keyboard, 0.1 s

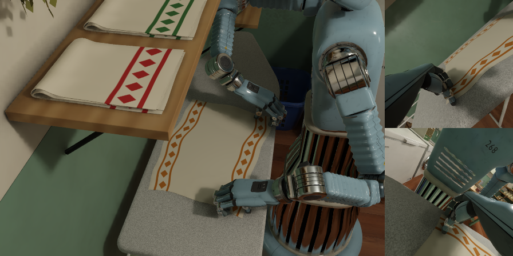R 202 936 1018, -3 100 1, 95 3 -32, 36, tips 16 63 128, 25 114 127, 6 117 127, -11 114 122, -27 117 106. L 85 937 659, -3 100 1, 95 3 -31, 36, tips 16 -63 127, 25 -116 126, 6 -117 127, -11 -115 122, -28 -117 106. Camera 1832, -3 69 72, 100 4 0

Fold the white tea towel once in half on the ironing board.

R> a1 x10 thumb 0 1 0 index 1 -1 0 ring 0 -2 0 little 0 -2 0 L> a2 x12 thumb 1 -2 0 index 0 2 0
